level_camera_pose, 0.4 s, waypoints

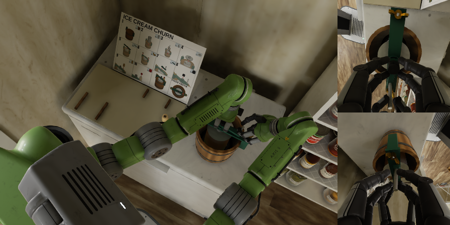R 284 1099 455, -45 84 30, -55 0 -83, 12, tips 18 -14 147, 18 14 147, -18 14 147, -18 -14 147. L 209 1115 494, -1 100 0, 42 0 91, 16, tips 18 16 146, 18 -16 146, -18 -16 147, -18 16 146. Base. Camera 1370, 0 90 43, 100 0 0
R571775364455584530445500417012t500500500i500500500m500500500r500500500 L552779373499600500542500591016t500500500i500500500m500500500r500500500 B500500500

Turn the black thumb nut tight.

Rr500499500 L552779373500600500449500586016t500501500m500499500
